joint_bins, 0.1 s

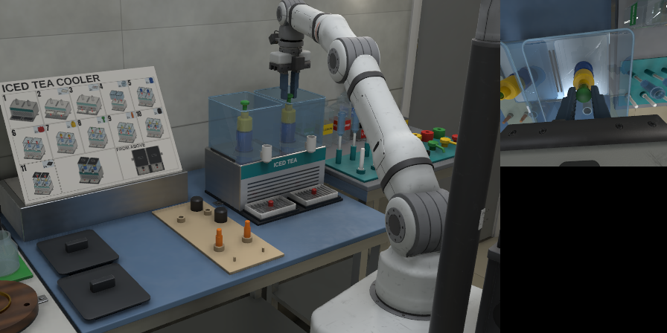R joints 28 48 39 0 93 -17, 668 -326 282, 0 0 -100, -19 -98 0, 22. Torso joints 387. Camera -405 960 691, 64 -68 -35, -72 -69 2

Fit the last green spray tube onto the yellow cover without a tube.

128 128 128 127 128 128 87 128
